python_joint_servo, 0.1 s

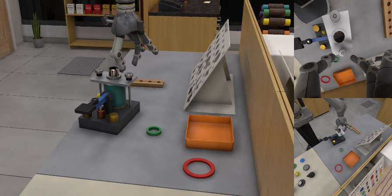R joints -19 33 9 92 -23 64 -49, 592 263 213, 1 2 -100, 48 88 2, 46, tips 0 -36 176, 30 122 159, 0 33 178, -30 122 160. Torso joints 854. Base. Camera 812 -893 625, -12 90 -42, 99 13 -2
arm.servo_j([-0.333, 0.583, 0.165, 1.602, -0.400, 1.114, -0.850])
arm.gripper.move(0.046)
arm.move_thumb(0.000, -0.036, 0.176)
arm.move_index(0.030, 0.122, 0.159)
arm.move_middle(0.000, 0.033, 0.178)
arm.move_ring(-0.030, 0.122, 0.160)
torso.move(0.854)
base.move(0.000, 0.000, 0.000)

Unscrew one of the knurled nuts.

arm.servo_j([-0.354, 0.585, 0.138, 1.607, -0.381, 1.101, -0.733])
arm.move_index(0.030, 0.126, 0.156)
arm.move_ring(-0.030, 0.126, 0.156)
